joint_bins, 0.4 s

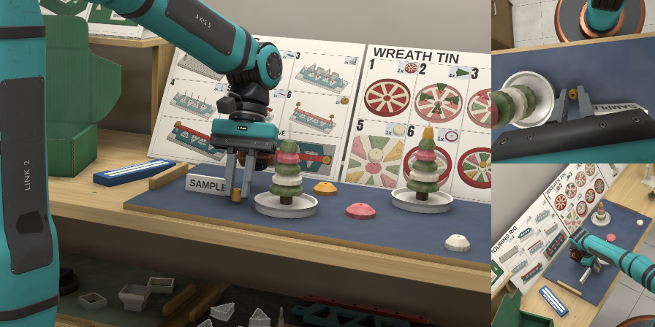R joints 20 -6 122 -10 85 -23, 445 -177 34, -38 -4 -92, -10 99 0, 18. Camera -841 -635 432, 92 32 -25, 34 -94 4

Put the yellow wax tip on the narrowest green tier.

130 122 105 127 158 121 31
